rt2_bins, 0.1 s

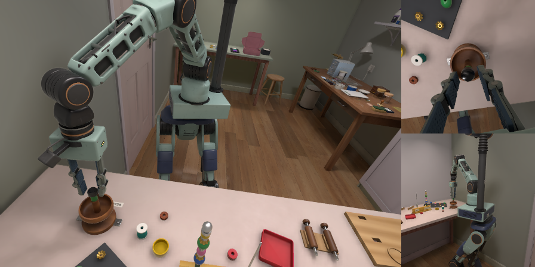R 498 -362 929, 0 0 -100, -18 -98 0, 39. Base. Camera 915 -210 1389, -80 24 -55, 21 97 13

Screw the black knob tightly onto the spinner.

0 128 128 128 128 128 166 183 128 128 128
